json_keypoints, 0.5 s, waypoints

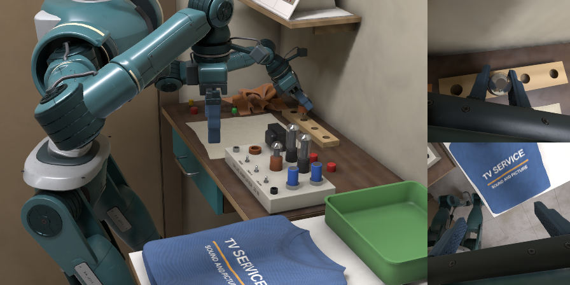R 331 -330 1119, 0 1 -100, 16 -99 -1, 110. L 528 439 873, 63 7 -77, 11 -99 0, 28. Base. Camera 457 -1409 1567, -10 91 -41, 99 11 -1
{"right": {"points": [330.3, -331.1, 1239.2, 320.0, -265.9, 1119.8, 341.1, -394.1, 1118.6]}, "left": {"points": [452.4, 430.2, 965.8, 530.8, 414.8, 873.2, 525.8, 462.5, 873.4]}, "base": [0.0, 0.0, 0.000]}

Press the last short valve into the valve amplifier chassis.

{"right": {"points": [330.1, -331.2, 1238.9, 319.7, -266.0, 1119.5, 340.9, -394.2, 1118.3]}, "left": {"points": [361.9, 272.9, 1031.0, 439.0, 271.6, 938.5, 436.8, 291.8, 938.6]}, "base": [-0.1, -0.1, 0.000]}
